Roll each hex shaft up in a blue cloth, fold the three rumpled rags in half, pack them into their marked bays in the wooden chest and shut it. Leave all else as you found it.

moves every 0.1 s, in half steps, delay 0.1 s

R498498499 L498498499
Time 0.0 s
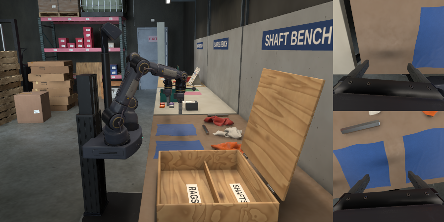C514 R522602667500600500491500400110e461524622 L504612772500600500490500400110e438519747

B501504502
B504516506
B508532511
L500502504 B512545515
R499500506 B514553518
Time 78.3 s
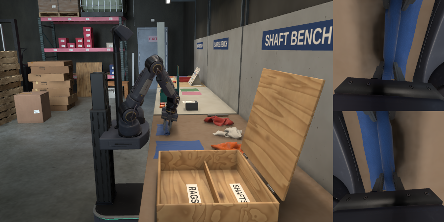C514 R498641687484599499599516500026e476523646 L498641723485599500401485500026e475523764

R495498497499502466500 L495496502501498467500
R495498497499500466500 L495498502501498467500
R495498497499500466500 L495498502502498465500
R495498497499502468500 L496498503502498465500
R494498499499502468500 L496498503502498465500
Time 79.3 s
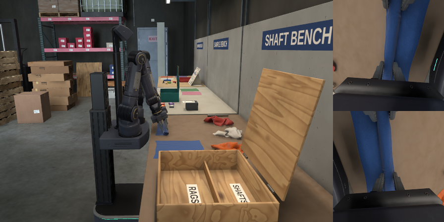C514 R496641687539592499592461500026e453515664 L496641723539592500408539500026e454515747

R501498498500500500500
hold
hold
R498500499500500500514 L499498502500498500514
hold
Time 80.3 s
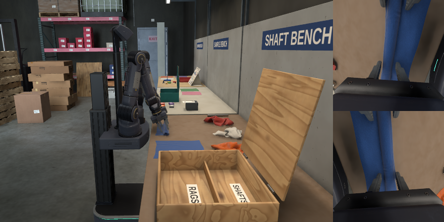C514 R496641687539592500592461500040e453515664 L497641723539592500408539499040e454515748

hold
R498498499499500502500
R498498499498500513500 L500500500501500512500
R498500499500502527500 L500500500500500527500
R500500500501502534500 L498500499501500534500
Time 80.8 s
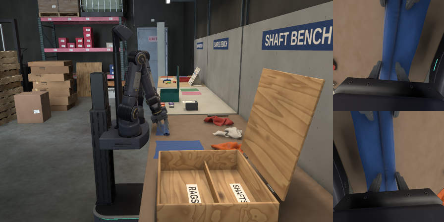C514 R496640687533594499594467500040e458516658 L497641723534594501406534499040e458516753

R499500502501500534500 L496500500500502536500
R496498500501498534500 L496500500500502536500
R496500500501500534500 L496498500498500535500
R496500500500500536500 L496500500500500536500
R496500500500500536500 L496500500501500534500
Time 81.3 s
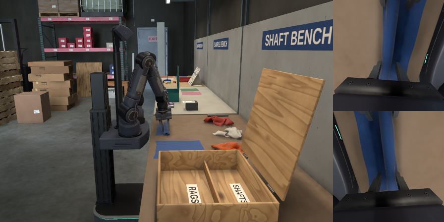C514 R496641687503600499600497499040e470520648 L496641723503600500400503499040e469520762

R496500500501500537500 L496500498501500534500
R496502500502500535500 L496500498500500536500
R496502500501500534500 L496502500498500535500
R497500501500500531500 L496502500499500533500
R497500501501500521500 L496500500499500520500
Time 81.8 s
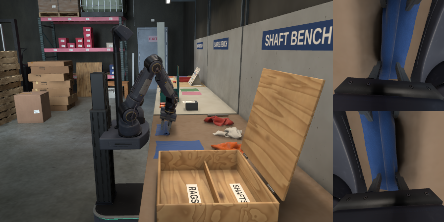C514 R496641687471596500596529499040e482526646 L496641723472596500404472499040e482526763

hold
L497498501500500500500
hold
L500500500
hold
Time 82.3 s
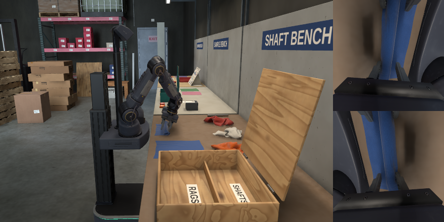C514 R495641687466594500594534499040e484527646 L496641723466594500406466500040e483527763

hold
R498500499500500500460 L498500499500500500460
hold
hold
L497498501
hold
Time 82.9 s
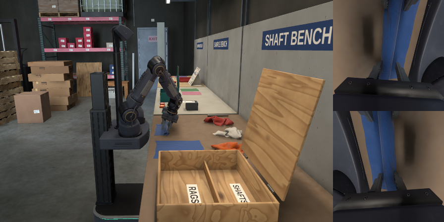C514 R496641687466594500594534499026e484527646 L496641723466594500406466500032e483527763

hold
hold
hold
R497498501498500486500 L497498501500500487500
R496496500498500472500 L496498500501500471500
R492496498499502463500 L493496501502498465500
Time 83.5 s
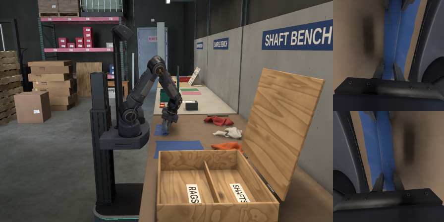C514 R496641687471596499596529500026e480525646 L496641723472596500404472500026e479524763

R494496499500502464500 L495496502502498465500
R496496500499500466500 L496496503502500465500
R496496500499500468500 L496496500502500465500
R495496497498500465500 L496496500500498464500
R494498499499500466500 L496496500499498466500
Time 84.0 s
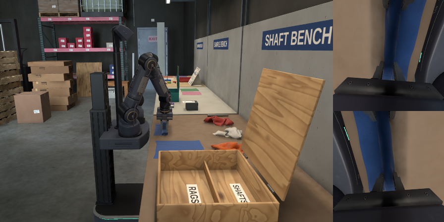C514 R494641687503600499600497500026e467518649 L495641723503600501400503500026e466518761

R494498499499502466500 L495498502501498467500
R494498499499502466500 L495498502501498467500
R494498499499500466500 L495498502501498467500
R494498499500500469500 L495498502500498469500e446490434
R494500499499500479500e457496550 L496498500499498479500
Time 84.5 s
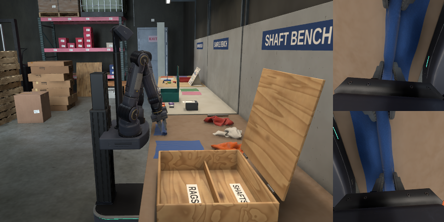C514 R494641687533594500594467500026e454515661 L494641723533594500406533500026e454515749

hold
hold
R501498498
hold
hold
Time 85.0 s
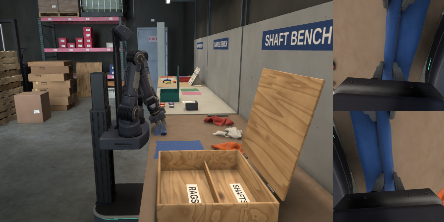C514 R493641687539592499592461500026e451515663 L493641723539592500408539500026e452515747

hold
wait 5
R498498499498500486500 L501496503501498485500
R499496497498500472500 L501496503502498470500e470502444
R496494495498500465500e456508569 L497494501502498465500
R497494496499500466500 L500494500499500475500
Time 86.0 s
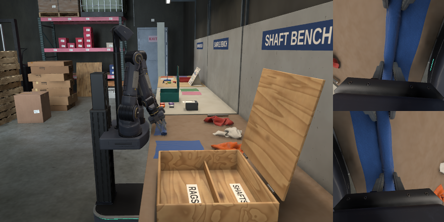C514 R493640687550586499586450500026e444516673 L493640723550586501414550500026e448515739

R500496500501500476500 L502496501
L501498503499498497500
hold
hold
L498500499500500500500
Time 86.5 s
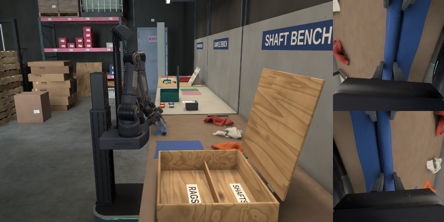C514 R494640687561579499579439500026e443517678 L494640723557582500418557500026e448516736

hold
hold
R498498499
R498498499500500500512 L499498502500500500512
hold
hold
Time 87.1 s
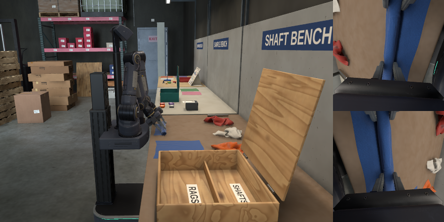C514 R493640687561579499579439500033e444517678 L494640723557582500418557501026e449516736

hold
hold
L498500499
hold
R498502499499500511500 L497502501501498512500
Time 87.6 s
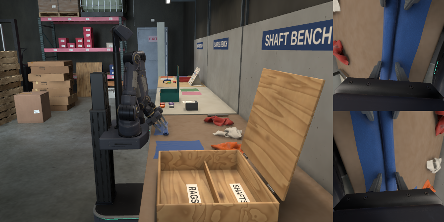C514 R493639687561579499579439500037e443517678 L494640723557582500418557500038e448515737

R499502497498502526500 L497502501501498525500e500492543
R498502499501500534500 L498500499499498533500
R500500504501500532500 L501500498499500533500
R501500503501500532500 L499502497500502536500
R499502502500500536500 L498504499500500536500
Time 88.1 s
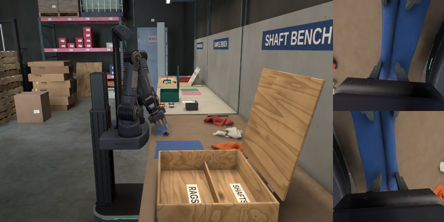C514 R493639687539592499592461499038e450514663 L494640723534594501406534499039e453515751

R498504499501498538500 L497506501499500538500
R496506498501498538500 L496508500501502538500
R496510500501500538500 L493510501501502541500
R494512499500500540500 L490512502501500541500
R492514498499498542500 L490512502500500540500
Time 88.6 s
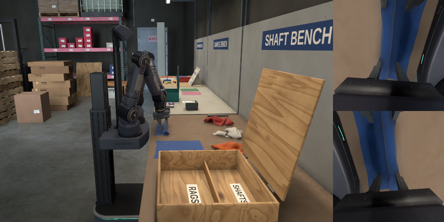C514 R494639687509600500600491499038e463517649 L494639723503600500400503499038e465518761

R492514498499498542500 L493510501500500540500
R494504499501500538500 L496502500501500538500
R496502500501500538500 L496502500501500538500
R496502500500500536500 L496502500499502538500
R497502501500500536500 L497502501499500538500
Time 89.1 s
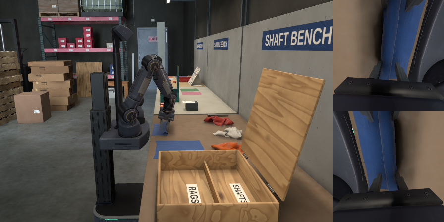C514 R493641687474597500597526499038e478524647 L493641723469595500405469499038e480525762

R498500499502500528500 L498502499500500527500
R498500499 L498500499500500513500
hold
hold
R500500500500500500462 L497500501501500498462
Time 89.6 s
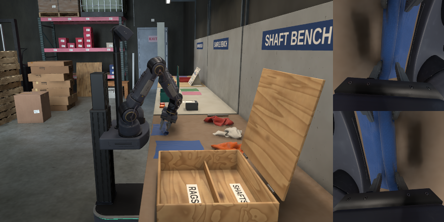C514 R493641687463593500593537500038e483527647 L493641723457590500410457500038e485528761

hold
L497500501500500500500
hold
L498500499
hold
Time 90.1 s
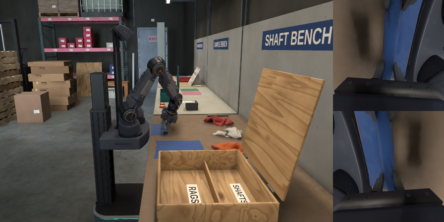C514 R493641687462593500593538500026e483527647 L493641723457590500410457500025e485528761

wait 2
R497498501498502486500 L497500501501498485500
R497498501498502472500 L497498501500498469500
R496498500499502466500 L497498501500500460500
R498496499499500466500 L499496502502500461500
R501496498498500465500 L500496500501500462500
